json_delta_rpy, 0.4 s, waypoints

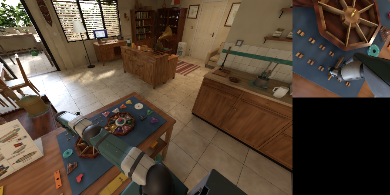R 805 164 896, 74 -8 -67, -65 19 -74, 0, tips 51 44 117, 21 45 119, 5 40 64. Base. Camera 2 113 1650, 57 -55 -61, -70 -72 0

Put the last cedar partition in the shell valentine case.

{"arm": {"position": {"x": -0.3, "y": -2.3, "z": -17.4}, "rotation": {"roll": -0.2, "pitch": -0.1, "yaw": 0.0}, "thumb": {"thumb_x": 0.0, "thumb_y": 1.9, "thumb_z": -1.3}, "index": {"index_x": 0.0, "index_y": 0.2, "index_z": 0.1}, "middle": {"middle_x": 0.0, "middle_y": 0.1, "middle_z": 0.0}}}
